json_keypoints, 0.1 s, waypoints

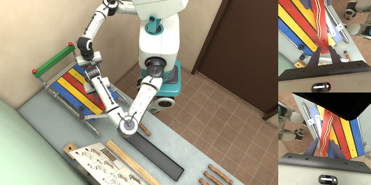R 411 159 207, -3 8 -100, 91 41 0, 56. L 347 305 191, 0 0 -100, -91 -41 0, 39. Base. Camera 102 820 1255, 2 -47 -88, -100 -7 2
{"right": {"points": [415.1, 150.1, 326.9, 376.6, 143.9, 207.2, 446.1, 175.0, 207.4]}, "left": {"points": [347.7, 304.2, 311.1, 320.2, 292.3, 191.2, 374.1, 316.8, 191.0]}, "base": [0.0, 0.0, 0.000]}

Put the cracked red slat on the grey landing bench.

{"right": {"points": [415.2, 150.2, 352.9, 376.7, 143.6, 233.2, 445.9, 175.3, 233.4]}, "left": {"points": [344.7, 310.5, 312.1, 326.4, 301.9, 192.1, 363.0, 318.6, 192.1]}, "base": [0.0, 0.0, -0.001]}
